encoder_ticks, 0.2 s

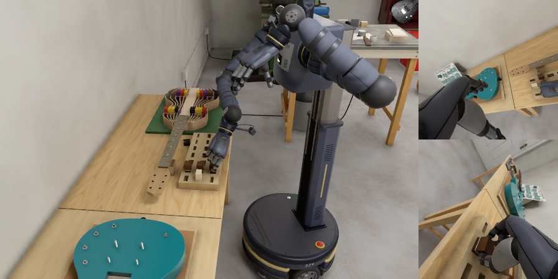R joints 51 -4 -86 80 18 -58 15, 481 194 55, 39 -15 -91, 35 94 -1, 15, tips 15 26 124, 15 68 125, 6 44 69, -10 40 61, -21 40 56. L joints 97 88 -55 123 92 -94 34, 399 382 463, 0 0 -100, -100 0 0, 96, tips 15 12 123, 21 -106 124, 4 -106 125, -13 -107 122, -28 -104 102. Torso joints 793. Base. Camera 739 1315 877, -18 -84 -52, -97 23 -3
2628,2007,1065,2955,2249,1383,2215,15,15,26,124,15,68,125,6,44,69,-10,40,61,-21,40,56,3148,3052,1417,3444,3091,977,2436,96,15,12,123,21,-106,124,4,-106,125,-13,-107,122,-28,-104,102,793,0,0,2048

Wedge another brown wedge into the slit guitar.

2655,2012,1073,2992,2275,1349,2216,0,16,41,120,17,53,121,6,44,67,-10,40,59,-21,40,54,3148,3051,1418,3443,3091,976,2436,96,15,12,123,21,-106,124,4,-106,125,-13,-107,122,-28,-104,102,793,0,0,2048
